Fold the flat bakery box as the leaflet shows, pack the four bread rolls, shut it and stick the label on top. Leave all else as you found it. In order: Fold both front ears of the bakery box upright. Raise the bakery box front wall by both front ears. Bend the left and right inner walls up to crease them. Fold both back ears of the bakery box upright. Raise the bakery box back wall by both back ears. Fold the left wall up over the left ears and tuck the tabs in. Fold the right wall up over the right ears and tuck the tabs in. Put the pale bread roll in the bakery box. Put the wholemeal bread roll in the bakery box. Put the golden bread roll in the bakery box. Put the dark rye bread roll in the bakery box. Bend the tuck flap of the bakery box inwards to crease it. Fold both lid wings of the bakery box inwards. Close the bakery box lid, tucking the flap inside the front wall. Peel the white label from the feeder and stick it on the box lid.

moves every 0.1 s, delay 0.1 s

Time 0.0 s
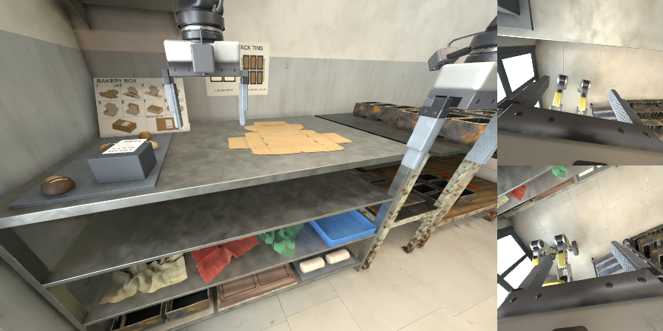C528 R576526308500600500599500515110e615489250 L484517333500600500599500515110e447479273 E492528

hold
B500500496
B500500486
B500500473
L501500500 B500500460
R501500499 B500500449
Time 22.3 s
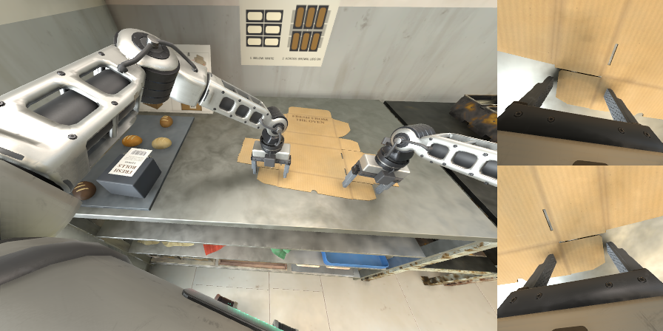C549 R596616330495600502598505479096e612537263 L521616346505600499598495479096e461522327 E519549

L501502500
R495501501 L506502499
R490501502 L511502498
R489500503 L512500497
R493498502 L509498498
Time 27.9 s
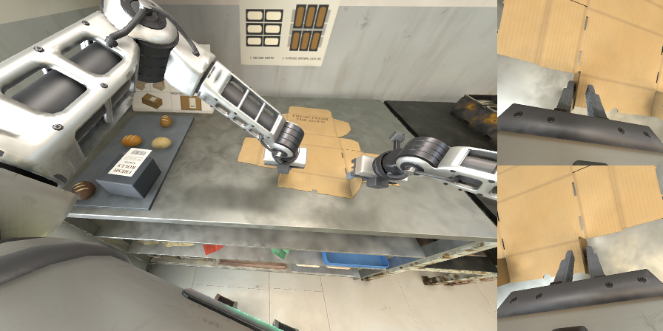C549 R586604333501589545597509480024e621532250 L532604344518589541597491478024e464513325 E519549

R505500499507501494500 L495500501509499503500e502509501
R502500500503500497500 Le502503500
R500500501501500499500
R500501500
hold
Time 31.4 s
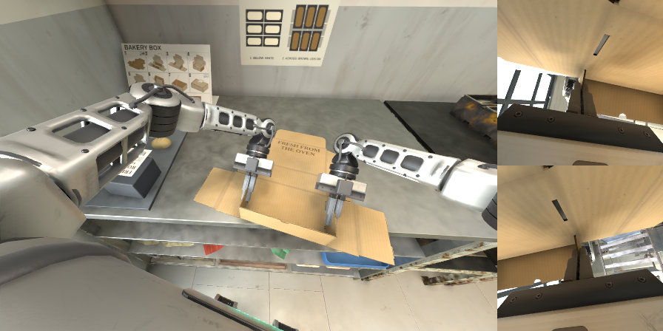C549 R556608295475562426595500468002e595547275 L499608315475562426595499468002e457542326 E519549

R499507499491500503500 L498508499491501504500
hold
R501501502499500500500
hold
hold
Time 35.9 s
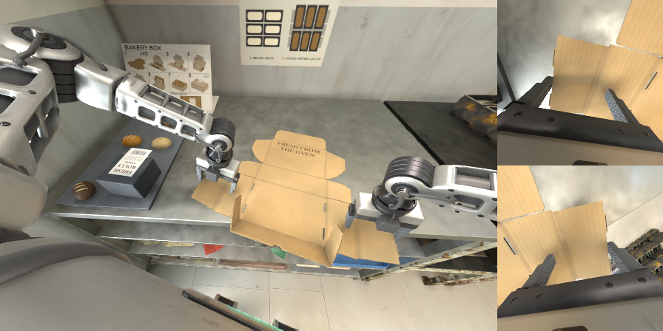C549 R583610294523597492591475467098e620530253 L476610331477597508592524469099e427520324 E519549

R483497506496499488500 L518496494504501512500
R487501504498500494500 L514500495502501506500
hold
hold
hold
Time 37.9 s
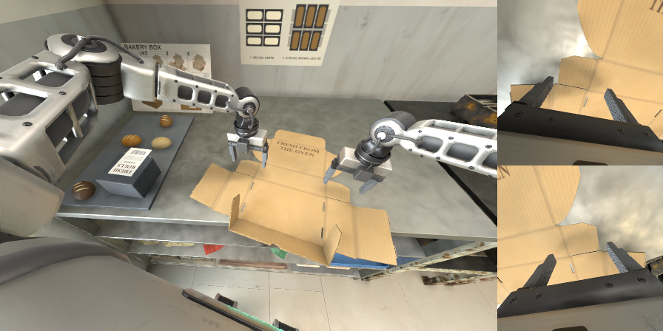C549 R574605325496600502594505467096e612531264 L503605350505600498594494467096e438523327 E519549

hold
R498517500500500501500 L498517501
R497531501 L496531503501501500500
R498528501 L497528502
R498515501500500501500 L500514501
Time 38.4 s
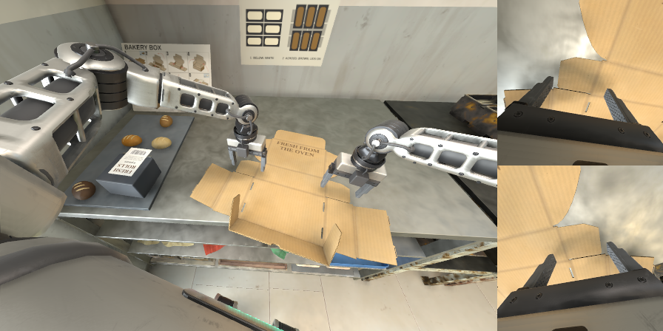C549 R574610325495600502594506467096e611535265 L502610350505600498594495467096e438527327 E519549

R494505501 L506505498
R490502503 L510502497
R490501503 L511501496
R492499502500500500500 L507499497
R492493502499500498500 L507493497500500501500
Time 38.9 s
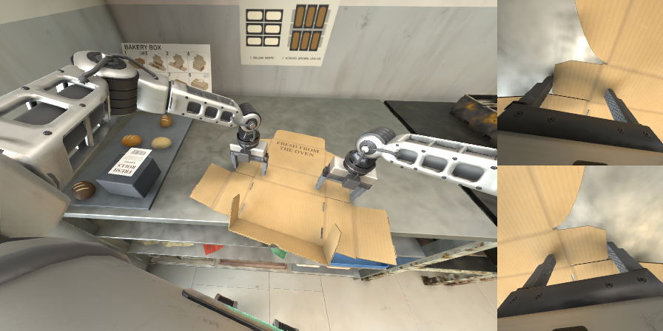C549 R572615326496600501594505466097e609537266 L503615350503600499594497467097e441529327 E519549

R492487503499500496500 L508487497501500504500
R491485503499499494500 L510485496502501506500
R489486503498499494500 L512486495502501506500
R487487504498500494500 L513487495502500506500
R486489504498500495500 L514490495502500505500
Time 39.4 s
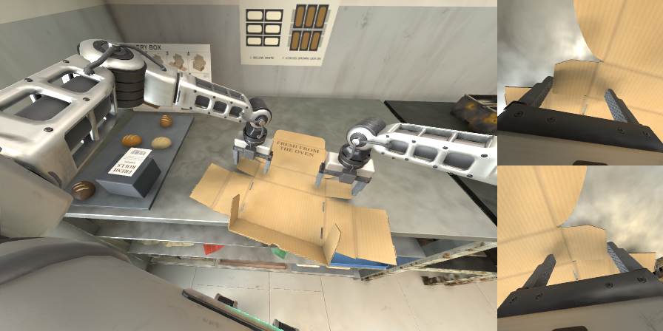C549 R571610326507600497594492466097e605533271 L504610350492600503594509467098e447525328 E519549

R489495503499499498500 L511495495501501502500
R492500502
L506502497
hold
R497502501501499504500 L504502498498500496500
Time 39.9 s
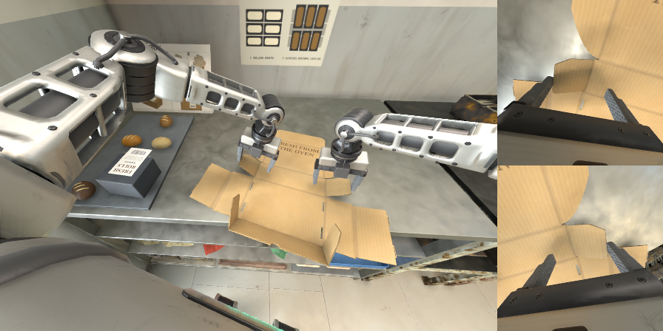C549 R569606327515599495593484466097e601531275 L507607349484599506593517467098e452522328 E519549

R508500497503499510500 L491500503496500490500
R521501492506500516483 L478501507494500483483
R524512491507500518500 L475512508494500481500
R516523494506500517464 L483523505494500483475
R505521499503500511500 L495521502496500490500
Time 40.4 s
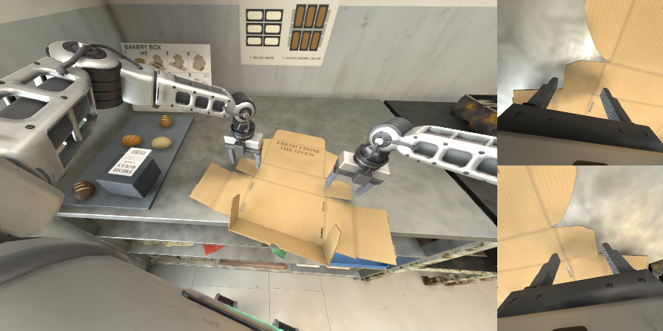C549 R576610324493600503594508467066e612533264 L499610352507600498594493466066e436525327 E519549

R497511502 L504511500
hold
R499501500 L501501499
L500500500500500500500
R499500500500500500492 L500500500500500500492
hold
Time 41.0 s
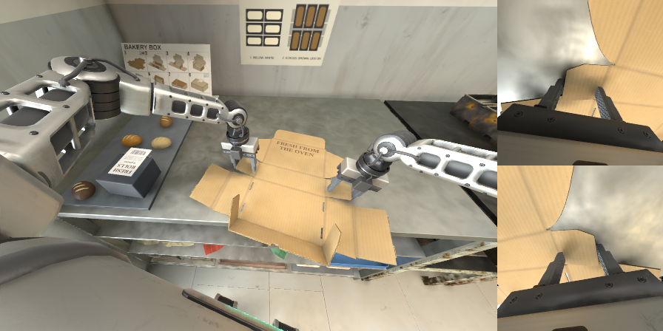C549 R576614324486599505593515467060e614538260 L499614352513599496593486467060e433530326 E519549

hold
L503500499
R496494501501500502500 L504494498499500498500
R493483502502500505500 L507483497498500495500
R489475504503500507495e503498497 L512476495498501492496e493490498
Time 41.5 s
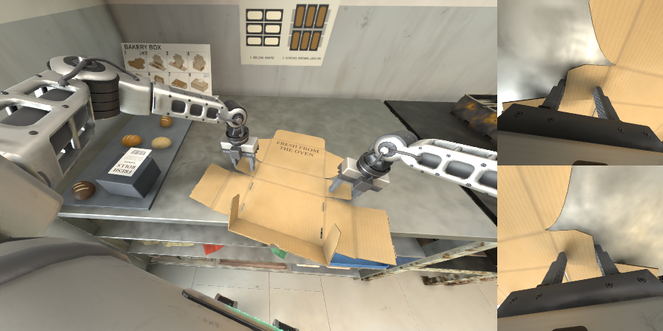C549 R576614324486599505593515467053e614537260 L499614352513599495593486467052e432530325 E519549

R484474505503500508500e503493497 L516475494497501491500
R476479508502500507497e497492506 L525478491497500493496
R466482512501500504500e490493515 L534482488
R462490514501500504497e485497520 L539490487499500497500
R465501513502500507500e487507514 L536501488498500493500
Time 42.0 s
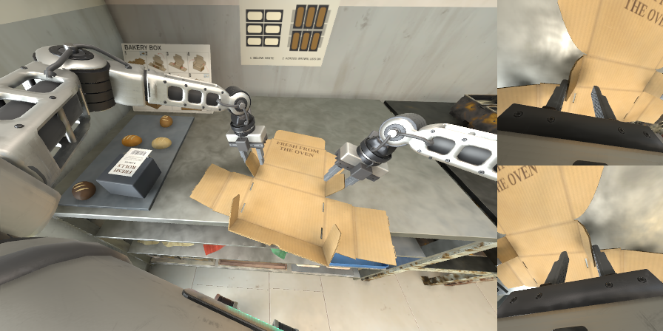C549 R565602328475597509591526467045e614534262 L510602348524597491591475468045e434526326 E519549

R471512510504500510500 L529513489496500490495
R477522508504500511500 L523522492496500488500
R484523505503500509500 L515523495497500491500
R492516503 L508516497
R501505499497499499500 L499505500498501502500
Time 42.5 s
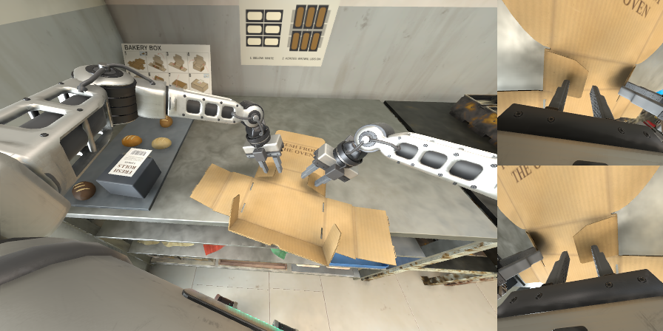C549 R551609333461591514586542469042e609542265 L524609343539591486586459469040e439534326 E519549

R511496495490497495500 L489495503495503510500
R517490493485496494500 L482490506492504515503
R519487493483495493500 L480487506491504516500
R518488493482495493497 L481488505491504516496
R515491494482496494500 L484492505490504516500
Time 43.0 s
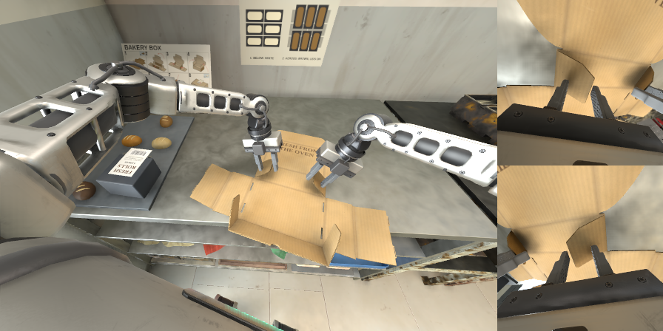C549 R556606331467594494590529467042e604539270 L518607344521594475591472469043e445532327 E519549

R513496495482497494493 L487496505489503516492
R512500496482498494500 L489499504489502516500
R511501497483498495492 L490500504489502515493
R509501498484498496500 L491501504490502513500
R508500498486499496500 L492501503492501512500
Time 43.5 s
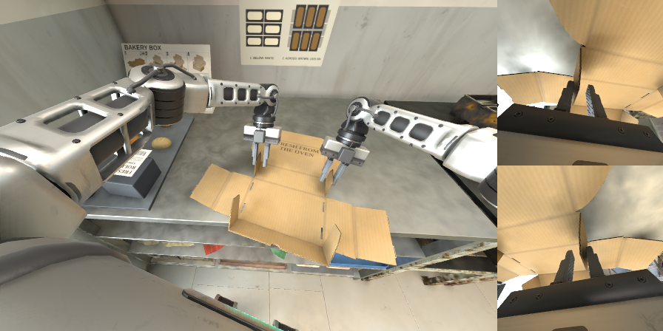C549 R563604328478589461594508466024e590538281 L511604347492589456594492467024e464534326 E519549

R505500499491500497500 L495500502495500507500
R503500499497500499500
L499500501500500501500
hold
hold
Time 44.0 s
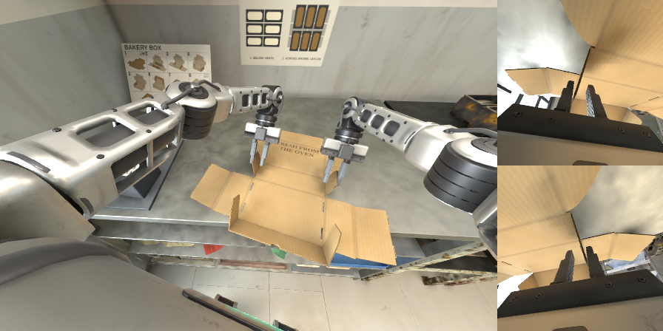C549 R566604327481584448594501466024e578541286 L509604348482584448594499467024e476539322 E519549

R500500501500500500485 L500500500500500500485
hold
L501500500
hold
hold
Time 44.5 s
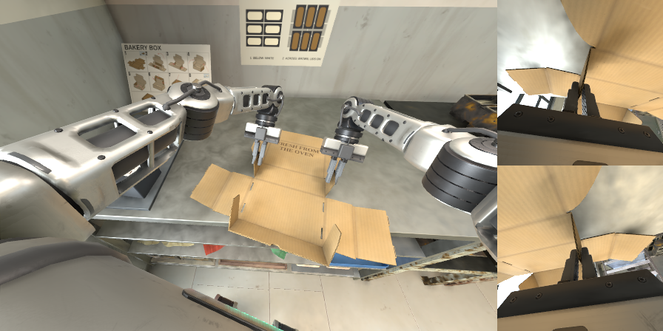C549 R566604328481584449594501467008e577541286 L509604348482584449594500467009e476539322 E519549

R500500500500500500492 L500500500500500500491
hold
R501500500501500499500 L500500500501500500500
R501499500506500497500 L500499501506500498500
R501498501511500496500 L500498501511500496500
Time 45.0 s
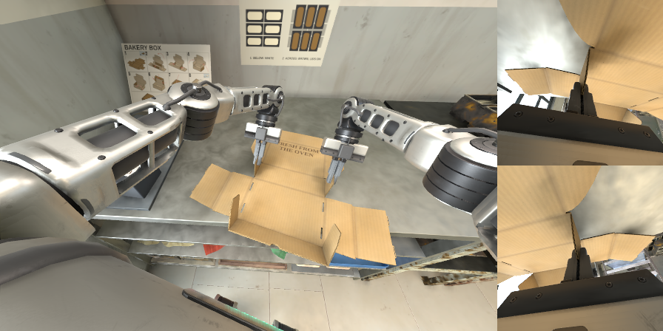C549 R566604328481584449594501467002e578540286 L509604348482584449594500467002e476539322 E519549

R501498500514500495500 L499498500515500495500
R501498500516500494500 L500498500516500494500
R501498500517500494500 L500498501517500494500
R501498501517500494500 L500498501518500494500
R501499501518500494500 L500499501518500494500e476480501
